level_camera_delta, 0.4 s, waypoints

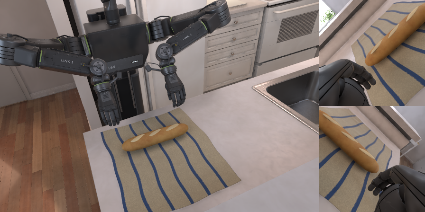R -223 578 703, 0 100 0, 35 0 -93, 41, tips 12 13 104, 17 66 105, 4 66 105, -10 67 102, -23 68 91. L 8 578 791, 0 100 0, -35 0 94, 40, tips 13 -13 104, 18 -65 105, 4 -66 105, -11 -67 102, -23 -68 92. Base. Camera 643, -5 60 80, 100 8 0

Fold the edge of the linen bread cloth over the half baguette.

R500558501495500498499t500500500i500500500m500501500 L498558505495500498501t500500500i500500500m500500500r500500500 B500500500
